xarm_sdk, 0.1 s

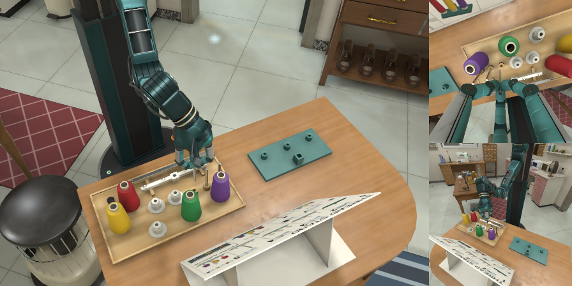R 570 -107 162, 0 0 -100, -83 -55 0, 3, tips 0 -11 152, 8 5 152, -8 5 152. Camera 1064 -415 950, -50 38 -77, 59 81 1
arm.set_servo_cartesian([570.1, -106.7, 162.3, -179.8, -0.1, -56.5])
arm.set_gripper_position(20)
arm.move_thumb(0.0, -10.5, 152.2)
arm.move_index(8.4, 4.9, 152.2)
arm.move_middle(-8.4, 4.9, 152.2)

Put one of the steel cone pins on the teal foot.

arm.set_servo_cartesian([587.2, -91.3, 204.9, -179.9, 0.0, -56.3])
arm.set_gripper_position(0)
arm.move_thumb(0.0, -3.7, 148.6)
arm.move_index(0.3, 0.4, 146.8)
arm.move_middle(-0.2, 0.3, 146.8)
